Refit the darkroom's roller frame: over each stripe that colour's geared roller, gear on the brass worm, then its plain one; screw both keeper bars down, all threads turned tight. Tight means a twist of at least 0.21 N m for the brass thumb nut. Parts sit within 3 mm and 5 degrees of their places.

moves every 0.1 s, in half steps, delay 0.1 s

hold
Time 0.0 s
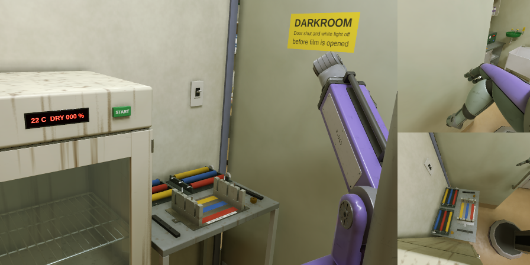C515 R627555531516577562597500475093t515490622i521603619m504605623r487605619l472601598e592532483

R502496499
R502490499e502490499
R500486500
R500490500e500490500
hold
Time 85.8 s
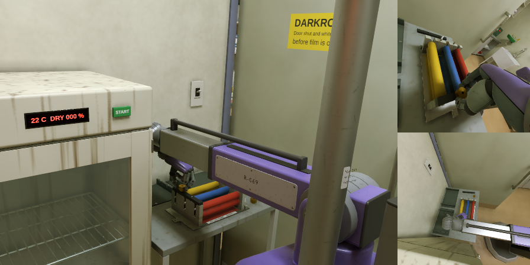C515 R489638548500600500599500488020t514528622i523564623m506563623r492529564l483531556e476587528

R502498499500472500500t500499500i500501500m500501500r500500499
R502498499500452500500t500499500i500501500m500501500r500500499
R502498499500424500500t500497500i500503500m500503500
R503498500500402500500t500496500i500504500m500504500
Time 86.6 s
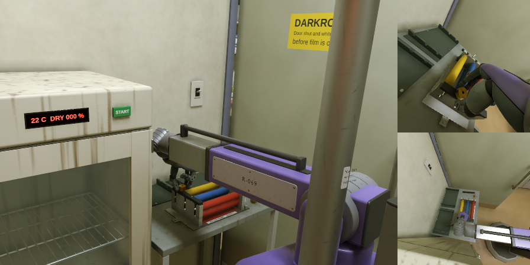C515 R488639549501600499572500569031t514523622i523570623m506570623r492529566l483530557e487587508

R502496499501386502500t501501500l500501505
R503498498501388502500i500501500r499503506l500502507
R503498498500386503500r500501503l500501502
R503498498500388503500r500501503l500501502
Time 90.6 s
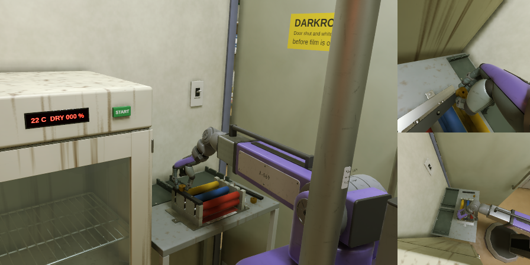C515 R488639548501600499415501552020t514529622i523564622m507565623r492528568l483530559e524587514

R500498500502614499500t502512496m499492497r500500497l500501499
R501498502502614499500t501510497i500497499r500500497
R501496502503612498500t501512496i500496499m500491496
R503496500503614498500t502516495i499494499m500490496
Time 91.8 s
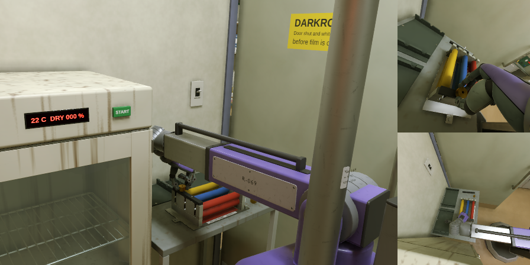C515 R488639549499600500596500528020t515529622i524564622m506564623r492528564l483531556e479587518

R504496499499548498500
Rt501513496
Rt501515495
Rt501516495m499491497
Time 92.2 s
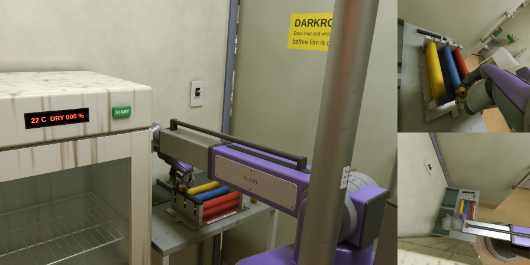C515 R488639548501600500599500487020t515529622i524563622m507564623r492528564l483531556e476587528

Rt501512496m499493497
Rt500504499i500499500m500498499r500500499
R503498498500492500500t500499500i500501500m501500500r500501500
R503498498500474500500m500501500r499500500
R502498499500452500500t500499500i500501500m500501500r500500499
R502498499498424501500i500502500m500502500r500500499
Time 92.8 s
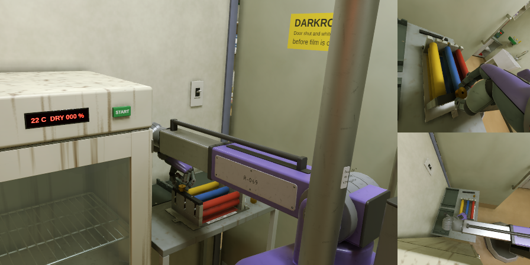C515 R489638548501600500600499494023t515526622i524564622m507565623r492529565l483531556e476587527

R503498500500400503500t499498500i500503500m500503500
R503498500501388502500t500497500i500503500m500503500
R502498499501384502500i500503501m500504500r500500503l500500502
R499498498501384502500i500503501r499501505l500500505
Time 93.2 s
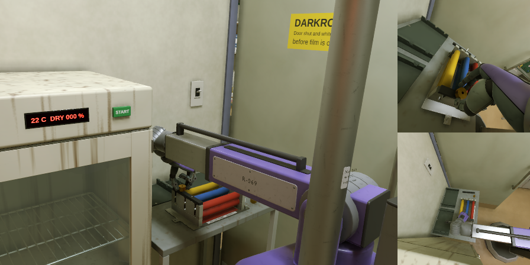C515 R489639549500600499585500552028t515525622i524567622m507568623r492529565l483531556e483587512

R500498497501384502500r500501505l500500510
R500498497501386502500t500501500m499501500l500500506
R502498499501386502500r500501503l500501508
R502496499502386503500i500501500r499501503l500501506
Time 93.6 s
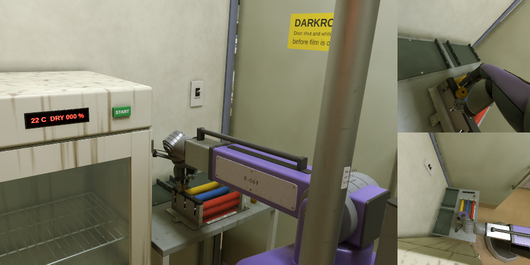C515 R488639548501600498524501597032t515523622i524570623m507571623r492530571l483531564e500587501

R502496499502384503500r499501503l500501506
R503496500502384503500r499501503l500501502
R503496500502386503500r500501503l500501502
R503496500500384503500r500500502
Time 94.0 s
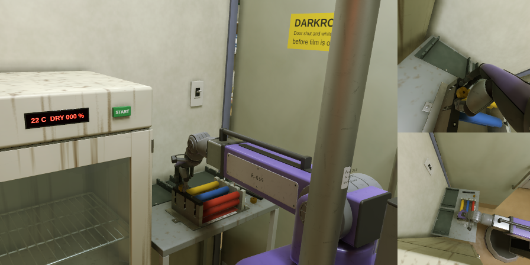C515 R488639548502600499450502586032t515524622i524571623m506571623r491531576l482531569e517587504

R503496500500386503500l501501502
R503496500500386503500
R502496499498384504500
R502496499497384502500
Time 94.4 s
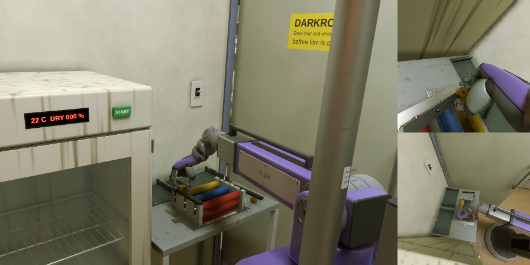C515 R488639548502600500404502527032t515524622i524571623m506571623r491531578l482532570e525587521

R503496500498386501500
R503496500498384501500
R503498500498386501500
R503498500498384501500
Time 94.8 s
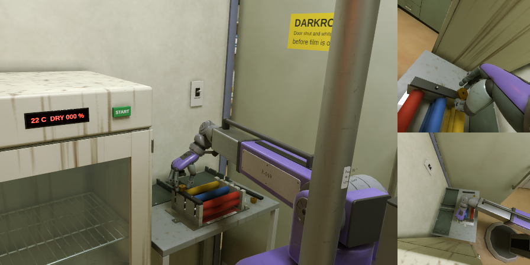C515 R488639547501600501412501452032t515524622i524571623m506571623r491531578l482532570e520587540

R503498500497392500500
R501496502497428500500
hold
R502498499
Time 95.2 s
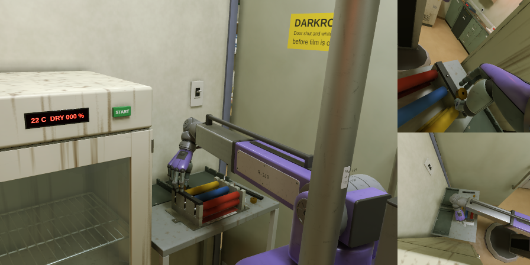C515 R488639548500600500463500407032t515524622i524571623m506571623r491531578l482532570e506587552

hold
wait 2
Rt500503500i500498500m500498500
Rt500506500i500494500m500495500
Rm500495500
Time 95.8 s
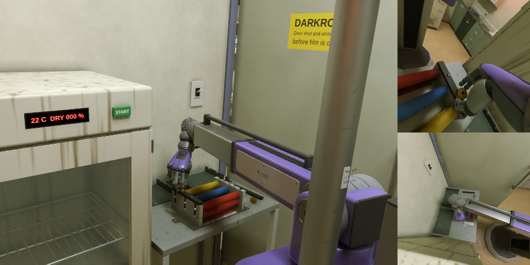C515 R488639548500600500465500406031t515525622i524571623m506571623r491531578l482532570e505587552

R502498499500502500500t500502499i500499500m500499500
Rt501509497i499498499m500498499r500499498l500500499
R502498499500506500500t501516494i499494498m500495497r500499496l501499496
R502498496500528500500t502523491i499490497m500491496l502499496
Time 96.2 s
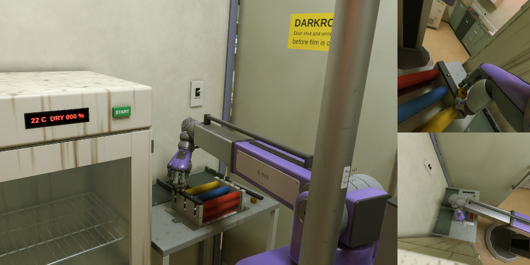C515 R488639548500600500464500407024t515528622i524566623m506567623r491531578l482532570e505587552

R502496496500556500500t503528488i498488497m500488495r500499496l502499496
R499496496500582500500t504530486i498487497m499487495r500499496l502500496
R499496496501602502500t505531485i498487496m499487494r500499496l501499496
R499496496501612502500t505531486i498486496m499486495r500499496l501499496
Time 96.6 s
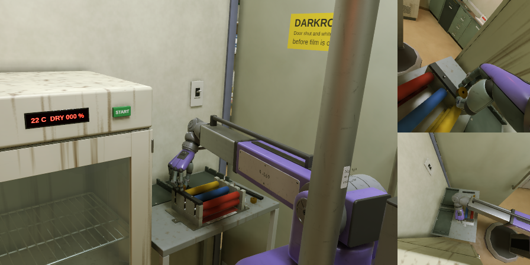C515 R488639548501600500437500423019t514530621i523563622m506565622r492530574l483531565e513587549

R498496497501616502500t505527488i498488497m500488496r500499496l500499496
R499496498501614502500t504524490i498490497m501490496r500499496
R499496498503612500500t504521492i499493498m501493497r500499496l500500498
R499496498503614500500t503516494i499495498m500495498r500499496l501501498
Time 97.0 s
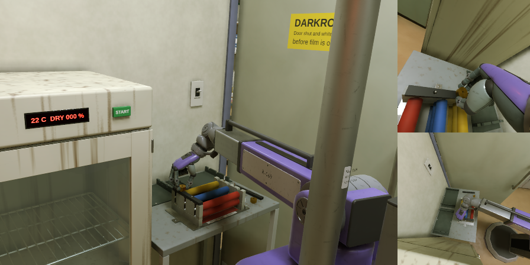C515 R488639548501600499401501488018t515530621i523563622m506564622r492529569l483530560e524587532

R499496498503616500500t502514496i499496499m500496499r500500496
R500496500503614500500t502512496i499496499m500496499l500501499
R500496500503614500500t503515495i499494499m500495498r500500497
R500496500503612500500m500493498r500500497
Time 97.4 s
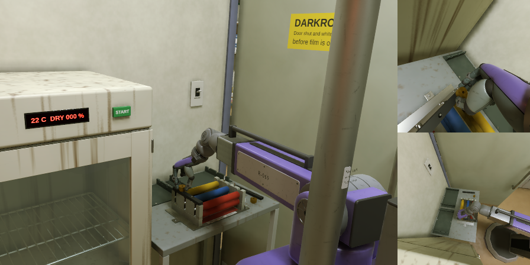C515 R488639548501600499420502561020t515530622i524564622m506566622r492528566l484531557e523587512

R500496500503612500500t503517494i499492498m500493497
R501496502503614500500r500501498
R501496502502614499500t502516494
R501496502502614499500
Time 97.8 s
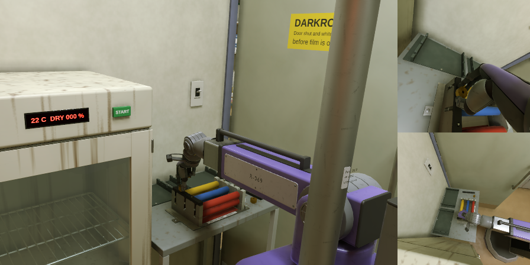C515 R488639548500600499493501600019t515530621i524564622m506565622r492528564l483531557e506587500

R501496502502614499500t502517494m500492498
R503496500502614499500t503519493i498492498m500492497
R504496502500614497500
R506496501500616497500
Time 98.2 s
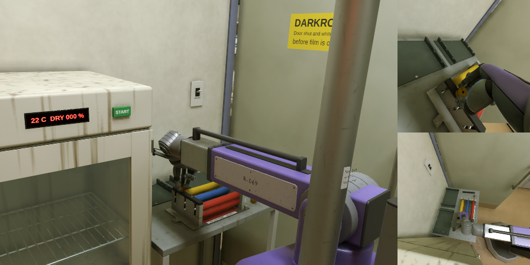C515 R488639548499600500557501582019t515530621i524564622m506565622r492529564l483531557e492587504

R504496499499616498500
R504496499499614498500
R504496499499608498500
R504494499499572498500
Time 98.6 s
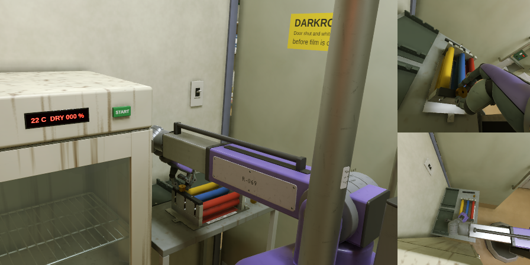C515 R488639548499600501598501519019t516530622i524564622m506565622r492529564l483531557e478587520

R504494499499532498500
hold
hold
R506496498498498501500t501514495i499494498m500495498
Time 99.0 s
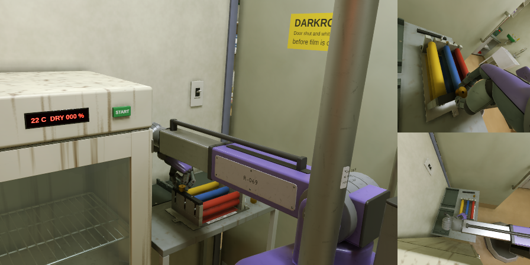C515 R488639548500600500599500487019t516530622i524564622m506565622r492529564l483531557e476588528

R506496498498492501500t500505499i500498500m500498500r500500499
R504496499500474500500t500499500i500501500m500501500r500500499
R504496499500452500500r499500500
R502498499500422500500i500501500m500501500r499500500
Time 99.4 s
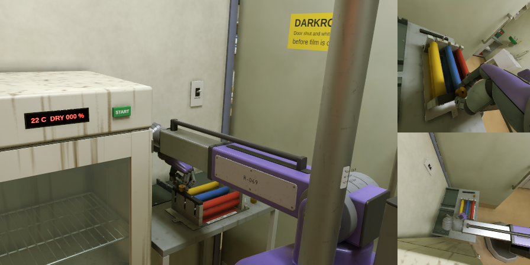C515 R488639548500600500600500494022t516528622i524564623m506565622r492529564l483531557e476587527

R502498499500400500500t499500499i500502500m500502500r500500499
R502498499500390500500t499498499i500504500m500504500r500500499
R502498499501386502500i500503500m500502500
R502498499501384502500i500501500
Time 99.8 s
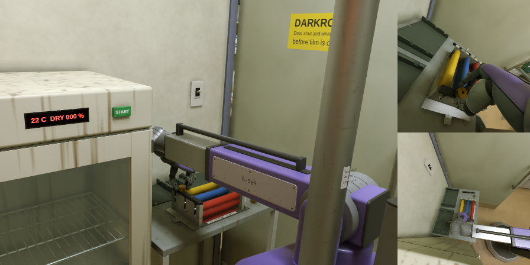C515 R488639549500600499585500552026t516526622i524567622m506568622r492529564l483531557e483587512

R502496499501384502500t499498500i500501500m500501500r500500503l500499504
R502496499501386502500i500502501r500499506l500500504
R500498497501384502500t499499501m500502501r499502509l500501507
R503498498502384503500r499502507l500500505
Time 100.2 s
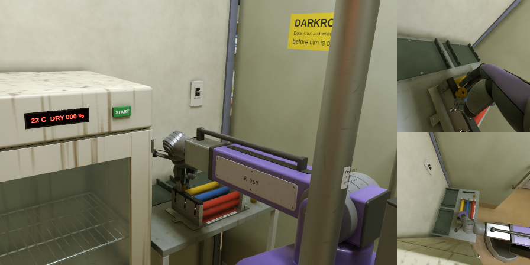C515 R488639548501600498525501597030t515525621i524569623m506570622r492528568l483531559e500587502

R503496498502386503500i500501500r499503507l500501509
R503496500502386503500r500501503l500500505
R503496500502386503500r500501503l500501505
R503496500500386503500
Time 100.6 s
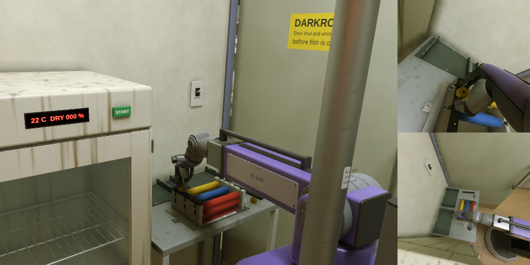C515 R488639548502600499450502586032t515524622i524571623m506571623r491531577l482531568e517587504

R502496499500384503500
R500496500500384503500
R503496500500384503500l500501501
R503496500498384501500
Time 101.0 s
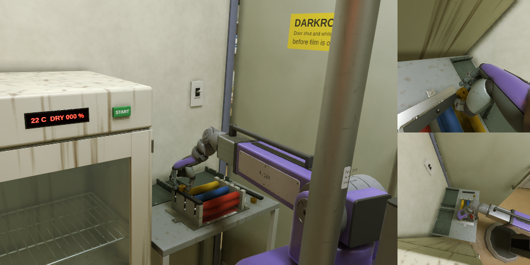C515 R488639548501600500404501526032t515524622i524571623m506571623r491532578l482532570e525587521

R503496500498386501500
R503496500497386502500l500500501
R503498500497386500500
R503498500497384500500
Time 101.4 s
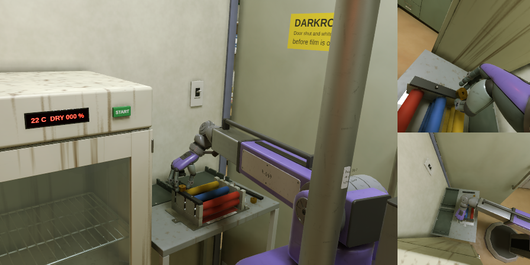C515 R488639548500600501413501451032t515524622i524571623m506571623r491532578l482532570e520587540

R503498500497392500500
R502496499497428500500
R502496499499468498500
hold
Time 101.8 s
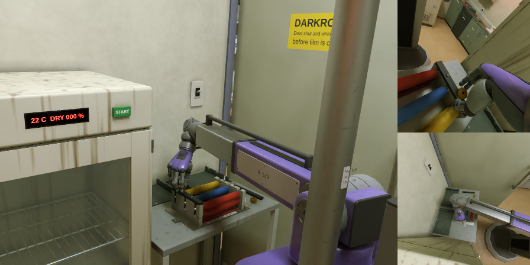C515 R488639548500600500464500407032t515524622i524571623m506571623r491532579l482532570e505587552

hold
Rt500502500i500496500m500498500
R502498499500502500500t500505500i500493500m500494500
Rt500505500
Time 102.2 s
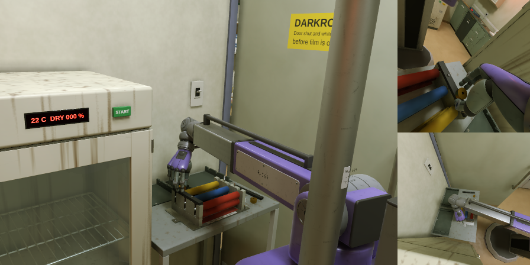C515 R488639548501600500466500406029t515525622i524569623m506570623r491532579l482532570e505587552

Rt500502500i500497500m500499500
R502498499500502500500t501508498i499496499m500498499r500499498l501500499
R502498499500508500500t501512496i499495499m500497498r500499496l501499496
R503498498500528500500t501507498i499497499m500498499l502499496
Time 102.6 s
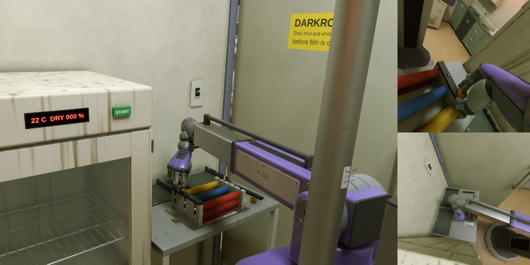C515 R488639548501600500465500406023t515527622i524564623m506566623r491531578l482532570e505587552

R502498496500554500500t501508498i500497499r500499496l502499496
R500498497501582502500t502510497i499495499m500497499r500499496l502500496
R500498497501602502500t503514495i499494498m500495498r500499496l501499496
R500498497501612502500t503517494i499492498m500494498r500499496l501499496
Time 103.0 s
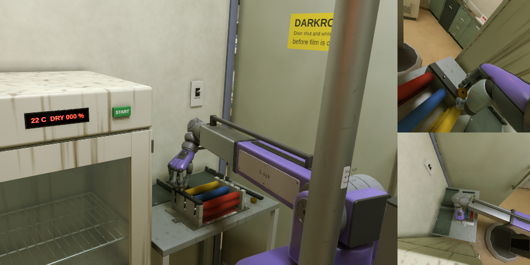C515 R488639548501600500430501429021t514528622i524564623m506565622r492530573l484531564e516587545

R500498497501614502500t503518494i499491498r500499496l500499496
R499496498501614502500t504521492i499490497m499492497r500499496
R499496498501614502500i498489497r500499496
R499496498503616500500t505522492i498488497m499491496r500499496l500501499
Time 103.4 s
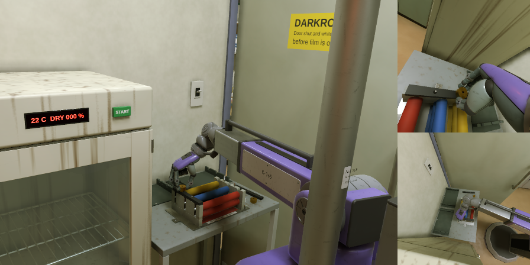C515 R488639548501600499401501487020t514529621i524563623m506564622r492529570l484530559e524587532

R502496499503614500500m500492497r500500496l500501499
R502496499503612500500
R500496500503612500500t504519493i498489497m500493497r500500497l500501499
R500498500503614500500t504516495i498490498m500493498r500500497
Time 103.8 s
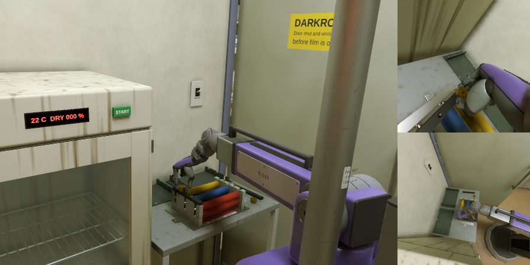C515 R488639548501600499420501560019t514530621i524564623m506564622r492528566l483531557e523587512

R500498500503614500500t503514495i498492498m500494498
R500496500503614498500t503513496m500495498
R501498502503614498500t503511497i499493498m500496498r500501498
R503498500502614499500t503508498i499494499m500497499
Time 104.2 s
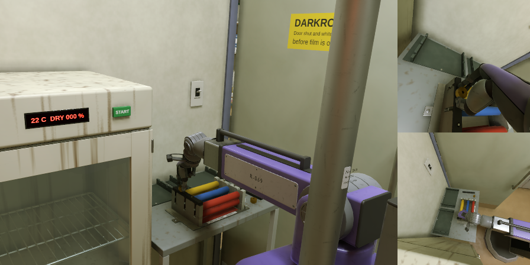C515 R488639548500600499494501600020t514529622i523564623m506564622r492528564l483531556e506587500

R503496500502614499500t503507498i499495499m500498500
R503496500500614497500i499496499r500500499l501500502
R503498500500614497500t502507498
R504498499499614498500m500499499r500501500l501500503
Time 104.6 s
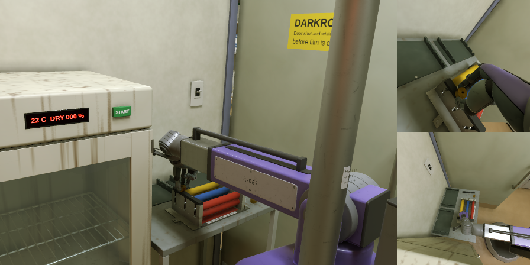C515 R488639548499600500557501582021t515528622i524564623m506565622r492529564l483531556e492587504

R504496499499614498500t501506498r499501501
R504496499499614498500l500500503
R503496498499606498500t501509498i499495499m500498500
R503496498498572497500t502512497i499494499m500496499r500500498l501500501
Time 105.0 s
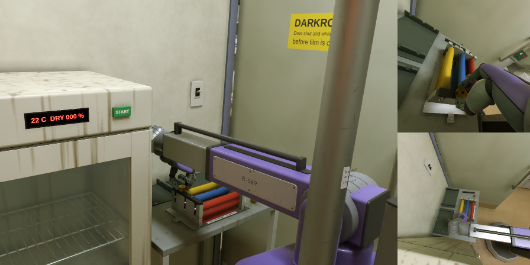C515 R488639548499600501598501519021t515528622i524564623m506565622r492530566l483531558e479587520

Rt503514496i499493498r500500497l501500500
R504496499499506498500i499492498m500495498r500499497l501500499
Rt502512497m500496499
Rt502513497
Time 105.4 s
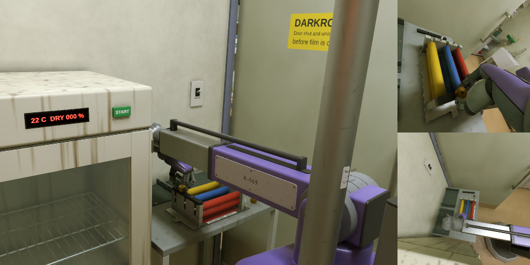C515 R488639548501600500599499488020t515528622i524563623m506564622r492529565l483531558e476588528

Rt501507498i499496499m500498499r500500499
R502498499498498501500t500501500i500501500m500501500r500500501l500500501
R502498499498484501500t500500499
R503498500500464500500t500499500i500501500m500501500
R503498500501438502500i500501500m500501500
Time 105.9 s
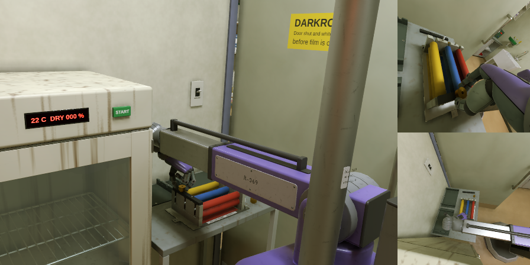C515 R489639548500600499600500494023t515526622i524565623m506565622r492529566l483531557e476588528

R502498499501412502500t500499500m500502500
R502498499501392502500t500497500i500503500m500504500
R502498499502386499500t500498500i500503500
R502498499500386500500i500504500m500503500r500501504l500500506
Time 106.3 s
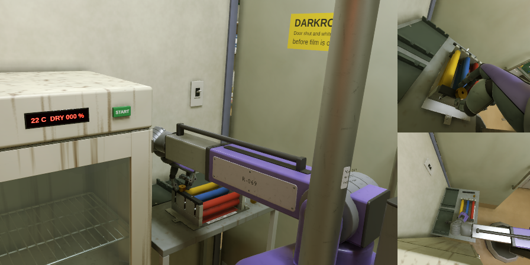C515 R488639549500600499585500552028t515524622i524567623m506568622r492529566l483531558e482587514

R500498497501386502500i500503500m500502500r499501507
R502498499501386502500r499501505l500501506
R502498499502386503500r500501503l500500503
R502496499501386502500i500501500m500501500r500501503l500500505
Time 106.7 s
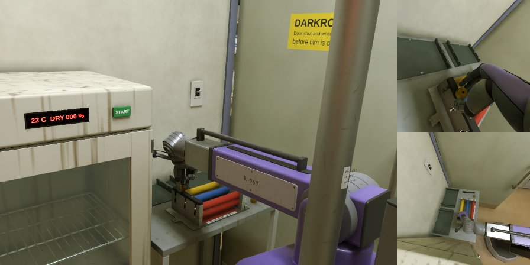C515 R488639548501600499514501599031t515524622i524570623m506570622r491530572l482531564e502587501

R502496499500386503500r500501503l500500505
R502496499500386503500r500501503l500501506
R502496499501386504500r500501502l500501502
R502496499501386504500r500500502l500501502
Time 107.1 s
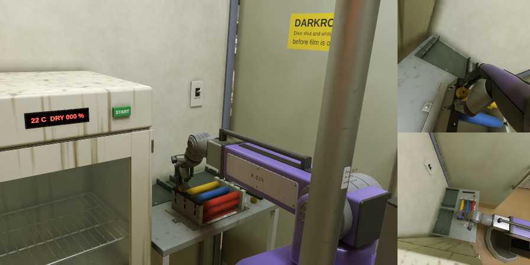C515 R488639548502600499449502586032t515524622i524571623m506571622r492531577l482531569e515587503

R503498500498388504500
R503498500498386504500
R503496500498384504500
R502496499497384502500
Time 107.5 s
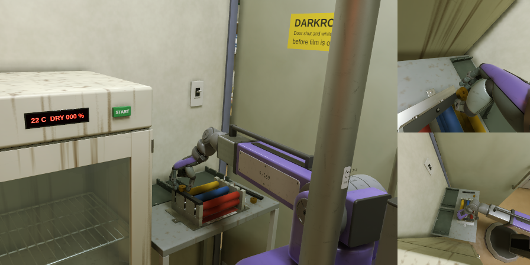C515 R488639548501600501404501527032t515524622i524571623m506571622r492531578l482532570e525587518

R502496499497384502500
R503496500497386500500
R503496500497386500500
R503498500497386500500
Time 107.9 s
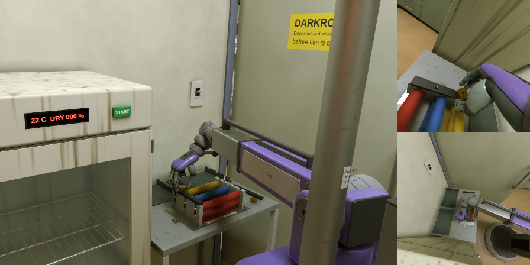C515 R488639548501600502418501443032t515524622i524571623m506571622r492531578l482532570e518587542

R503498500496386501500
R502496499497408500500
R502496499497450500500
hold
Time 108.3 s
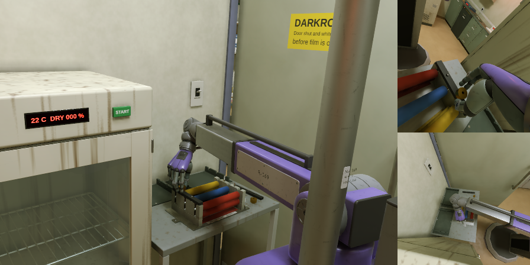C515 R488639548500600501463501407032t515524622i524571623m506571622r492531578l482532570e507587551

hold
hold
Rt500504500i500497500m500498500
Rt500505500i500495500m500496500
Rt500505500i500495500
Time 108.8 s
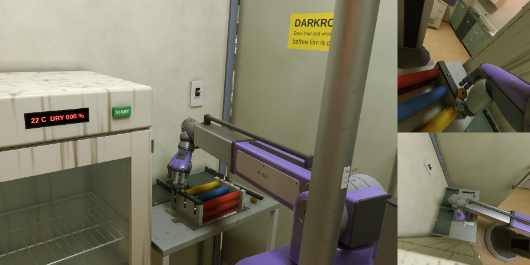C515 R488639548500600500465500406029t515525622i524570623m506570622r492531578l482532570e505588552

R502498499500502500500t500500499i500496500m500496501
Rt500505499i500499500m500499500
R502498499500508500500t501515495i499495498m500495498r500499497l501500498
R502498499500528500500t503525491i498490497m499491496r500499496l501499496
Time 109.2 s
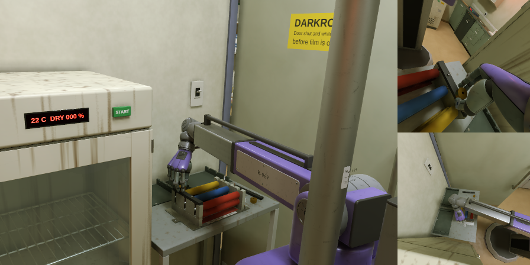C515 R488639548500600500464500407023t515527622i524565623m506566623r492531578l482532570e505588552

R500498497500554500500t503528488i498488496m499489495r500499496l502499496
R499496496500582500500t504528488i498488497m499488495r500499496l502499496
R499496496500602500500r500499496l502500496
R499496496501612502500r500499496l501499496
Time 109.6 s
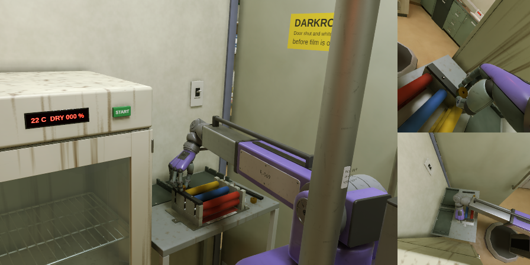C515 R489639548501600500430500429018t515530621i523563622m506565622r492530574l483531565e513588549

R498496497501614502500t503525489i499489497m500490496r500499496l501499496
R499496498501614502500t502522491i499491498m500492497r500499496l500499496
R499496498503614500500t502519492i499493498m500494497r500499496
R499496498503616500500t502517494i499494498m500494498r500499496
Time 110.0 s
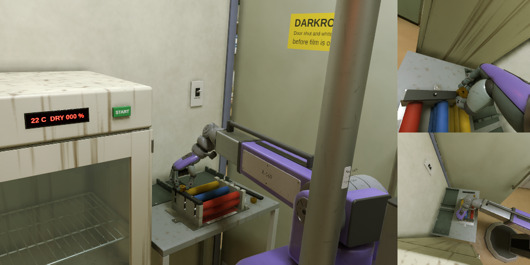C515 R488639548501600499400501497019t515530621i523563622m506565622r492529569l484530559e524588532

R500496500503614500500t502515495i499495499m500495498r500500496l500501499
R500496500503614500500t502514495
R500496500503616500500r500500497l500501499
R500496500503616500500t502516495i499492498m500492498r500500497
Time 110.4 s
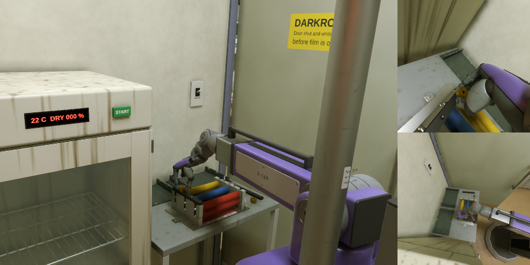C515 R488639548501600499426502567019t515530621i523564623m506566622r492528566l483531557e523587512

R501496502503612500500
R501496502503614500500
R502496503502614499500
R504496502503614498500t502515495
